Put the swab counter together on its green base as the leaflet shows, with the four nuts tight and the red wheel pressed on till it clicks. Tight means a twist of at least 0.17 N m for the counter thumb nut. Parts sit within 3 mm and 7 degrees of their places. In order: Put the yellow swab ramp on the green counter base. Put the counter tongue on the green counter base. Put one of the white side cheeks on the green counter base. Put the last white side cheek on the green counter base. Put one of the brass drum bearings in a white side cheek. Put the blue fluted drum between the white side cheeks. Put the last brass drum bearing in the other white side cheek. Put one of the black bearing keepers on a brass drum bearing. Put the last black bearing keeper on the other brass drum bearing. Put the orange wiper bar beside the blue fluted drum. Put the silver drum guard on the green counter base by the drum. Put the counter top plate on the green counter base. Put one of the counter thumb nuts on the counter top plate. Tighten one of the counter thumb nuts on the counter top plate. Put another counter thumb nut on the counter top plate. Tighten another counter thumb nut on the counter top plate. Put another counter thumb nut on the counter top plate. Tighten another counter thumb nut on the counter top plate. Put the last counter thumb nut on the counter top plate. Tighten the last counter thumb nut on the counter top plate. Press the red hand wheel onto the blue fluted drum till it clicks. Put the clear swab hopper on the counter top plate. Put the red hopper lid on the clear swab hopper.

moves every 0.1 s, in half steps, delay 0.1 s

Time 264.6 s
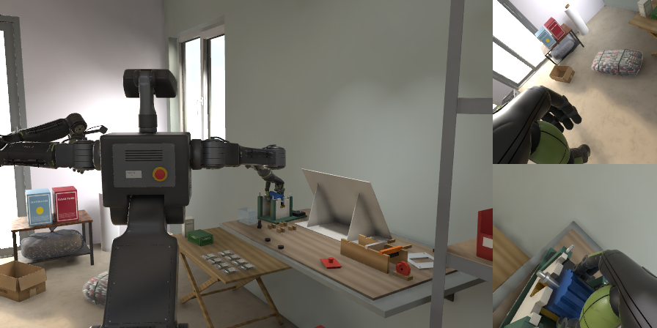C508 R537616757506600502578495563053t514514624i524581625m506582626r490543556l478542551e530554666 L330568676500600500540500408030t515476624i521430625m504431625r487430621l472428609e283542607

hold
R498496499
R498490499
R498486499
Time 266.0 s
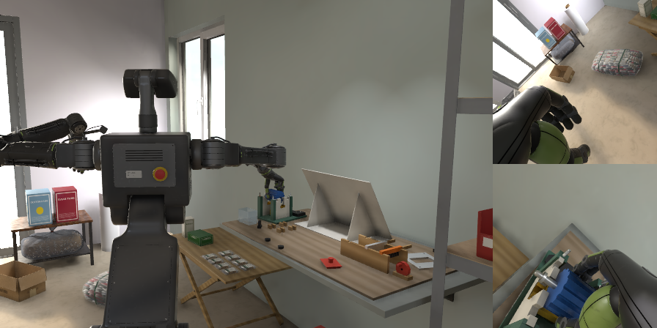C508 R537612757506600501577495563053t516514624i524581625m506581625r490543556l478542551e530553666 L330568676499600500540500408030t515476624i521430625m504431625r487430621l472428609e283542607

R501508498497496497500
R501508498
R501508498t503543486
R499506497
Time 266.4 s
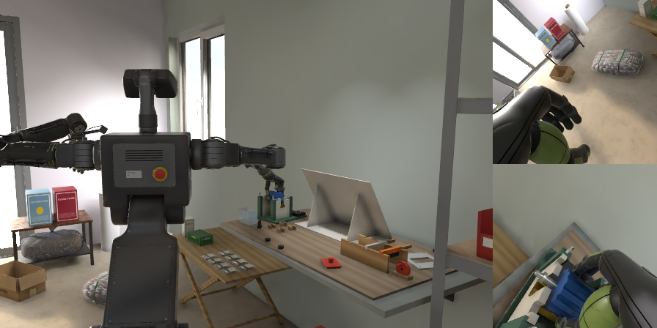C508 R537615757507600499576495565053t516514624i524581625m506581625r490543556l478542551e529554666 L330568676499600500540500408030t515476624i521430625m504431625r487430621l472428609e283542607

R499506497
R499504497
hold
hold
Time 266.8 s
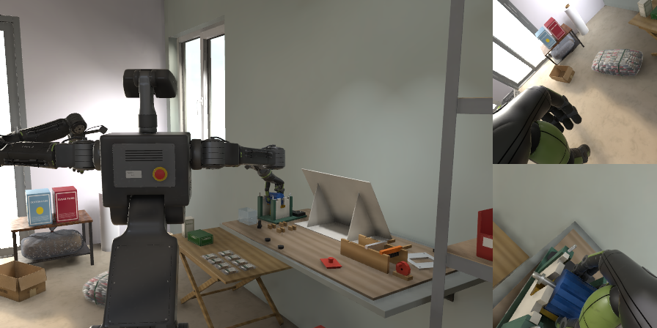C508 R537616757508600499576495565053t516514624i524581625m506581625r490543556l478542551e529555667 L330568676500600500540500408030t515476624i521430625m504431625r487430621l472428609e283542607

R501492498
R501484498
R501478498
R499478497
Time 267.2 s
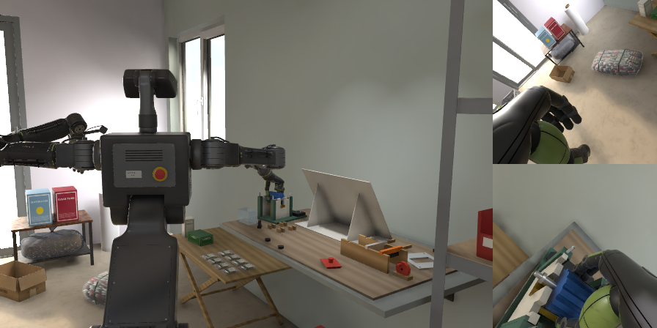C508 R537615757507600499576495565053t516514624i524581625m506581625r490543556l478542551e529554667 L330568676499600500540500408030t515476624i521430625m504431625r487430621l472428609e283542607

R499484497
hold
hold
hold
R500500500501500503500
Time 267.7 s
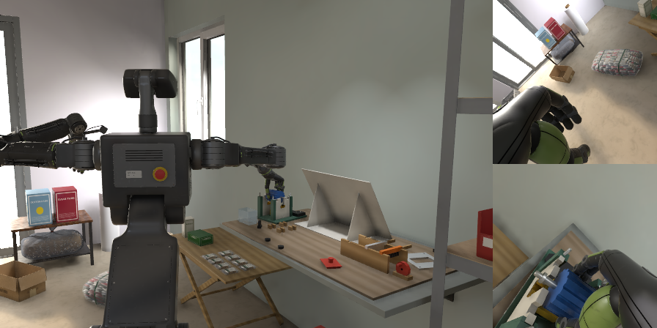C508 R537613757507600499576495565053t516514624i524581625m506581625r490543556l478542551e530553666 L330568676499600500540500408030t515476624i521430625m504431625r487430621l472428609e283542607

R500504500503500503500
R501508498t502543486
R501506498502500501500
R501506498
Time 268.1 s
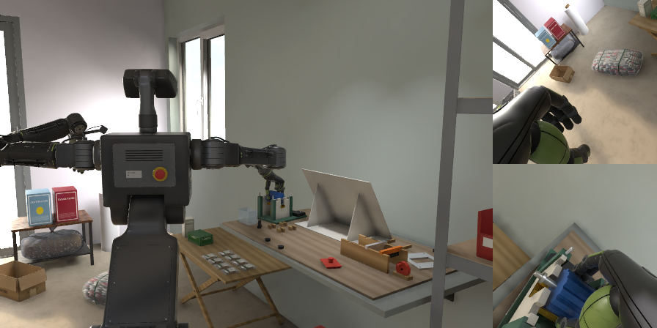C508 R537615757506600501576495565053t515514624i524581625m506581625r490543556l478542551e530554666 L330568676499600500540500408030t515476624i521430625m504431625r487430621l472428609e283542607

R499506497
R499504497
hold
hold
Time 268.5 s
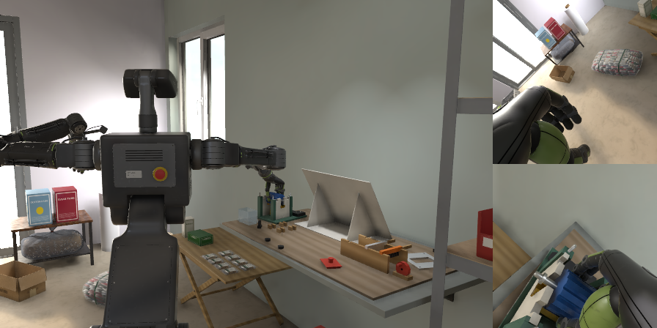C508 R537616757506600501576495565053t515514624i524581625m506581625r490543556l478542551e530555666 L330568676499600500540500408030t515476624i521430625m504431625r487430621l472428609e283542607

hold
R497504497
R497514497502502501500
R497522497
R498522499e494504506
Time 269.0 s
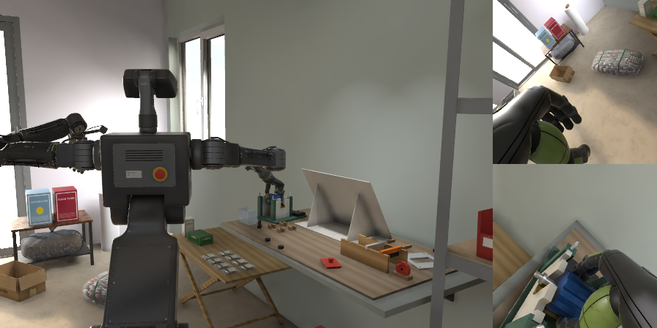C508 R537619757505600502577495564053t515514624i524581625m506581625r490543556l478542551e530556666 L330568676499600500540500408030t515476624i521430625m504431625r487430621l472428609e283542607

R498514499
hold
hold
hold
hold
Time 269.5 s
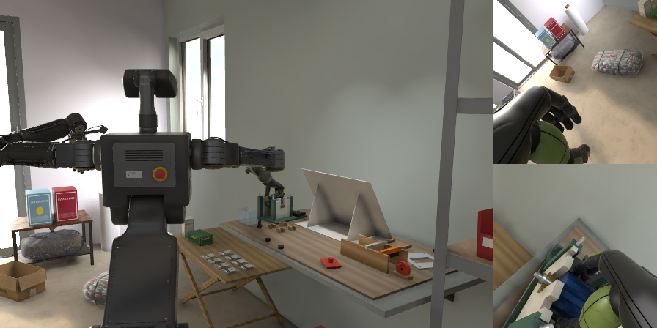C508 R537622757505600502577495564053t515514624i524581625m506581625r490543556l478542551e529557667 L330568676499600500540500408030t515476624i521430625m504431625r487430621l472428609e283542607

Rt503541488m500479495
R499498497t501521497i499490499m500490498
Rt500499500i500501500m499500500
Rt500498500i500503500m499502500
Rt500496500i500504500m500504500
Rt500490499i500509500m500509500r500499502l500499502
